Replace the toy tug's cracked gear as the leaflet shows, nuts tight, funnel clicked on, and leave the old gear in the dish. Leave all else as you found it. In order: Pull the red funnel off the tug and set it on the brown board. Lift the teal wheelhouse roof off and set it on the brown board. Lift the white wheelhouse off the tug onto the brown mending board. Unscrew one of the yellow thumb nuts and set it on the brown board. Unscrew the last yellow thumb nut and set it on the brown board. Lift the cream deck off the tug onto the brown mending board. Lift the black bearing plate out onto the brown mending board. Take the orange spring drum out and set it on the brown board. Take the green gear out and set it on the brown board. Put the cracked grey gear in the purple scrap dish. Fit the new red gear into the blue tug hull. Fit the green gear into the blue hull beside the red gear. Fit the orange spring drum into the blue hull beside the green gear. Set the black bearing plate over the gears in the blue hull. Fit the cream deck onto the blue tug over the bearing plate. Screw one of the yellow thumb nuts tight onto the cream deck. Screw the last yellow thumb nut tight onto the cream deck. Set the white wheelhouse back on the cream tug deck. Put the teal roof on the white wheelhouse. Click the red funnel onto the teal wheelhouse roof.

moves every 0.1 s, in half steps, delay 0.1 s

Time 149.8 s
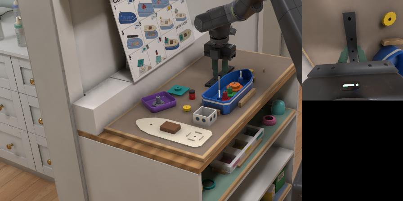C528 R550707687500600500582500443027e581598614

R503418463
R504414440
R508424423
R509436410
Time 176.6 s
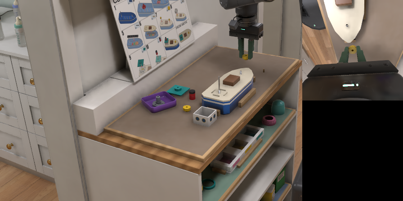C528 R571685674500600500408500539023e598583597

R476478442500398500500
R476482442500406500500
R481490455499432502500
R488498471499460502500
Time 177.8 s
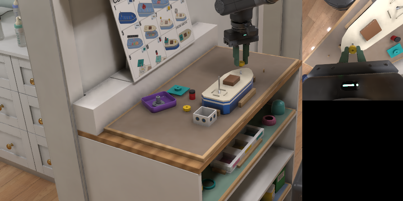C528 R566687662500600500405500467023e598580589

R500524497
R500516497
R503512497
R501512498
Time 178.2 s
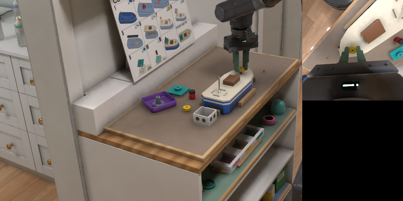C528 R566692661500600500405500467023e596581591

hold
hold
R500502497500534500500
R500502497500572500500
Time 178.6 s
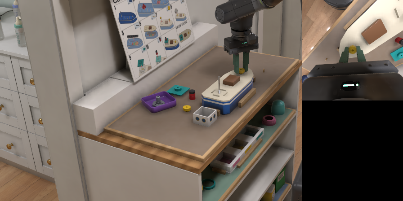C528 R566692662500600500403500476023e596581591

R500502497500596500500
R500502497500608500500
R500502497500614500500
R500502497500616500500
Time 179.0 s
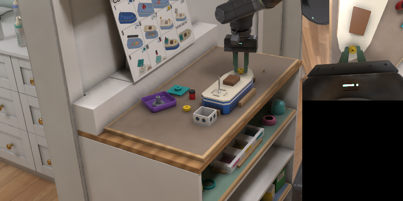C528 R566692662500600500413500549023e596581591

R500502497500616500500
R500502497500616500500
R500502497500616500500
R500502497500616500500
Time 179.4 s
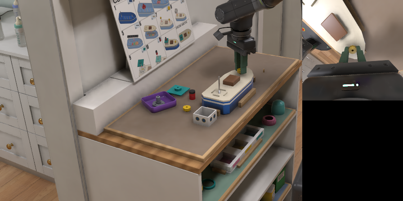C528 R566692662500600500479500598023e596581591

R500502497500616500500
R500502497500616500500
R501502496500616500500
R501502496500616500500
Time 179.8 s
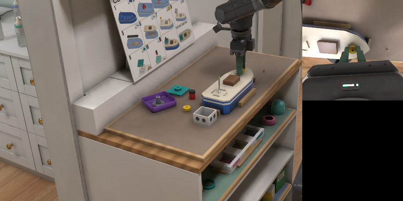C528 R566692662500600500551500586023e596581591

R501502496500616500500
R501502496500616500500
R501502496500616500500
R501502496500616500500
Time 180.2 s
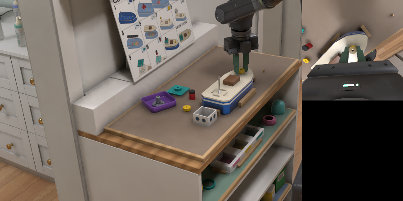C528 R566692662500600500600500509023e596581591

R501502496500616500500
R500502497500616500500
R500502497500616500500
R500502497500616500500
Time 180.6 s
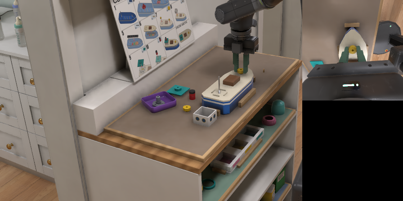C528 R566693662500600500573500431023e596582592

R500502497500616500500
R500502497500616500500
R500502497500616500500
R500502497500614500500
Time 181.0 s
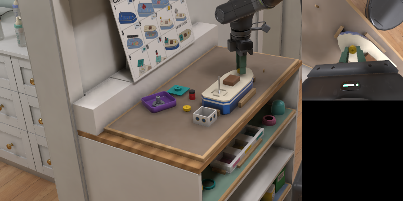C528 R566693662500600500507500400023e596582592

R500502497500604500500
R500502497500588500511
R500500497500554500500
hold
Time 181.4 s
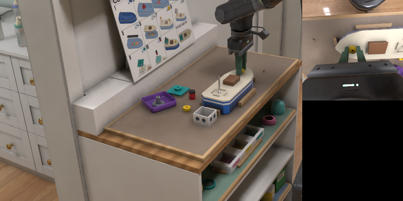C528 R566693661500600500440500420034e596582592

hold
R500500497500496500500
R500500497500466500500
R501498498500434500500
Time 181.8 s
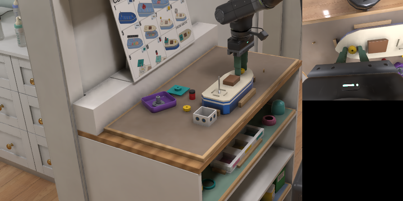C528 R566693661500600500447500415034e596582592

R501498498502408501500
R500498500502396501500
R501498498500390500500
R501498498500388500500
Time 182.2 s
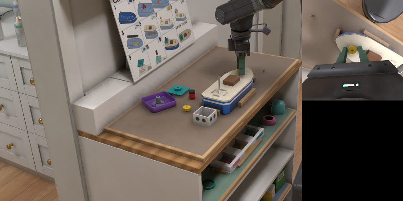C528 R566693662500600500517500402034e596581591

R500498497500390500500
R500498497500390500500
R501498498500388500500
R501498498500388500500
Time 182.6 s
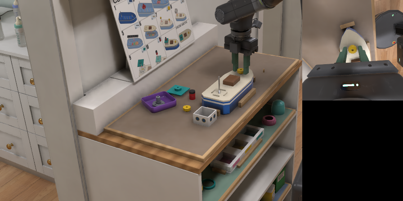C528 R566693661500600500584500446034e596581591

R501500498500390500500
R500500497500390500500
R500498497500390500500
R500498497500390500500
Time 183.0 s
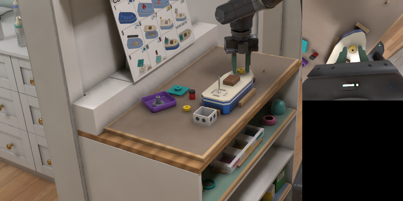C528 R566693661500600500597500524034e596581591

R501498498500390500500
R501498498500388500500
R500498500500388500500
R500498500500390500500
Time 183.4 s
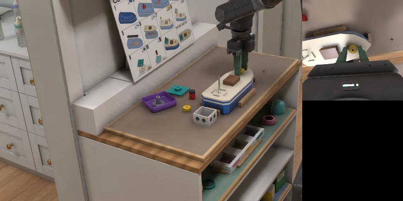C528 R566693662500600500548500588034e596582592

R501500498500390500500
R500500497502388501500
R500498497502388501500
R501498498500392500500
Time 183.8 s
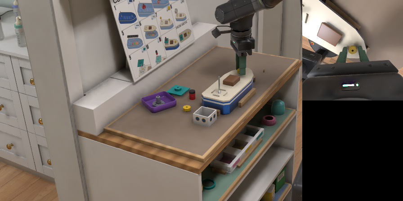C528 R565693662500600500469500595034e596581591

R501498498500402500500
R501498498500416500466
R501498498500450500500
R500498497500482500500
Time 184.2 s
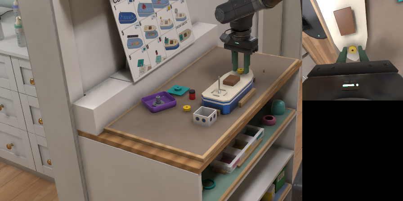C528 R566692662500600499422501562034e596582592

hold
hold
hold
R501500498502506501500
R501500498502534501500
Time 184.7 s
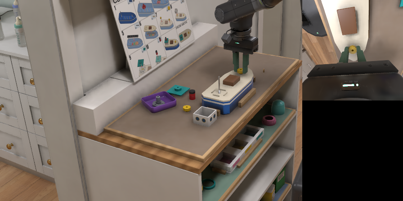C528 R566692661500600499421500561023e596581592

R501500498501566498500
R501500498501592498500
R501500498500604500500
R501500498500610500500
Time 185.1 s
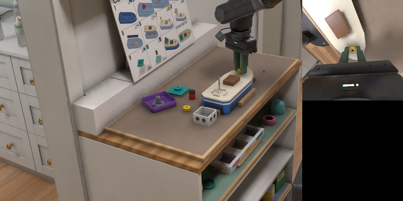C528 R566692662500600500463500593023e596581592

R501500498500612500500
R501500498500612500500
R501500498500610500500
R501500496500610500500
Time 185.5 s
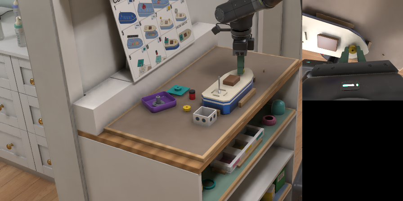C528 R566693662500600500542500591023e596582592

R501500496500610500500
R501500496500612500500
R501500496500612500500
R501500496500610500500
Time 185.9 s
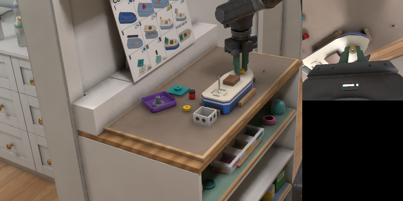C528 R566693662500600500595500531023e596581591

R500500497500610500500
R500500497500612500500
R500500497500612500500
R500500497500610500500
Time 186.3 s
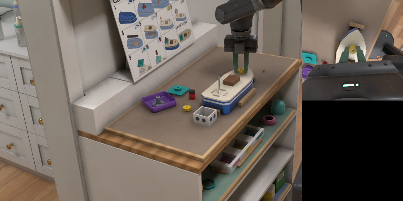C528 R566693662500600500587500452023e596582592

R500500497500610500500
R500500497500610500500
R500500497502612501500
R500500497502612501500
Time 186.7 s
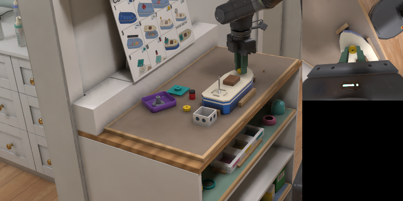C528 R566693662501600500525500403023e596582592

R500500497502608501500
R498500499500600500500
R498500499500584500500
R498500499500550500500
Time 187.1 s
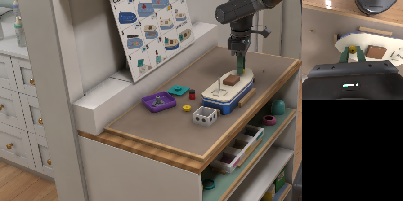C528 R566693662500600500451500413023e596582592

hold
hold
hold
R498500499502500501511
hold
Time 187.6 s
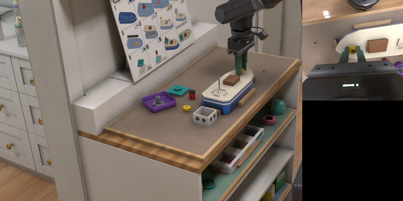C528 R566693662500600499439500421023e596582592

hold
hold
R501498498500480500500
R501498498500448500500
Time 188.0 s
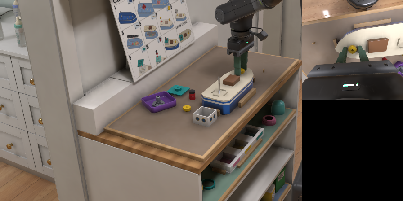C528 R565693662500600500440500420034e596582592

R501498498500420500500
R501498498500402500500
R500498497500392500500
R500498497502388501500
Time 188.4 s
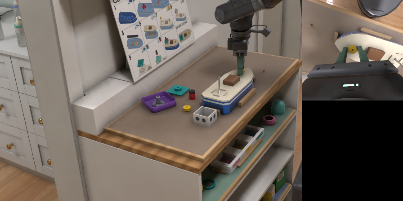C528 R566693662500600500497500400034e596582592

R501498498502388501500
R501498498500390500500
R501500498500390500500
R500500497500390500500
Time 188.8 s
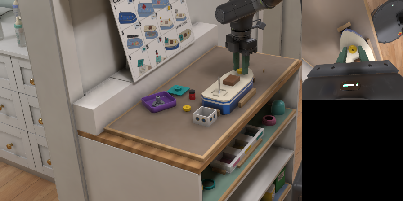C528 R566693662500600500571500430034e596581592

R500498497500390500500
R501498498500388500500
R501498498500388500500
R501500498500390500500
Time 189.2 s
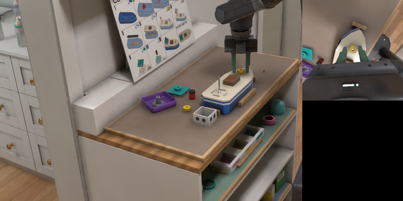C528 R566693662500600500600500504034e596581592

R500500497500390500500
R500498497500390500500
R501498498500390500500
R501498498502388501500
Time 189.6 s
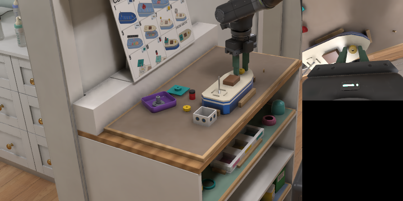C528 R566693661500600500566500576034e596582592

R501500498502388501500
R500498497500390500500
R501498498501390498500
R501498498500388500500
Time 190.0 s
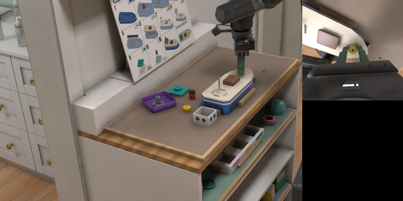C528 R566693662500600500489500599034e596582592

R500498497500394500500
R500500497500406500500
R501500498500434500466
R501498498500468500500
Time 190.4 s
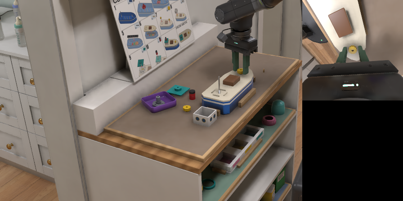C528 R566693661500600499426501567034e596582592

hold
hold
hold
hold
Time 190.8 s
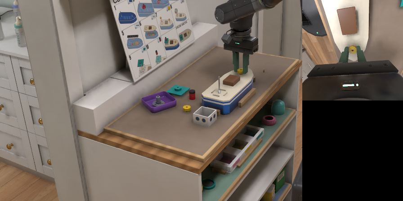C528 R566693662500600499421501561023e596582592

R501500498502520501500
R501500498502552501500
R501500498500580500500
R501500498500598500500
